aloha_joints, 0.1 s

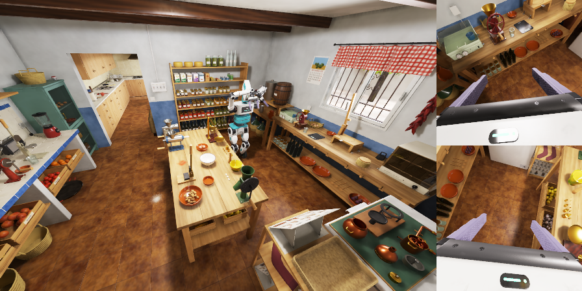R joints 152 20 -94 98 -60 93 -102, 382 -39 446, 50 0 -86, 0 -100 0, 128. L joints 7 147 55 126 -52 108 -64, 269 294 428, 35 61 -71, 87 -50 0, 128. Torso joints 371. Base. Camera 2032 -1440 1172, -75 37 -55, 43 90 1
[0.127, 2.566, 0.952, 2.197, -0.903, 1.890, -1.121, 1.00, 2.647, 0.346, -1.643, 1.706, -1.046, 1.618, -1.788, 1.00, 0.371, 0.000, 0.000, 0.000]

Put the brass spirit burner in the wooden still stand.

[0.122, 2.567, 0.950, 2.196, -0.908, 1.886, -1.122, 1.00, 2.643, 0.344, -1.646, 1.702, -1.050, 1.616, -1.791, 1.00, 0.371, 0.005, 0.000, 0.002]
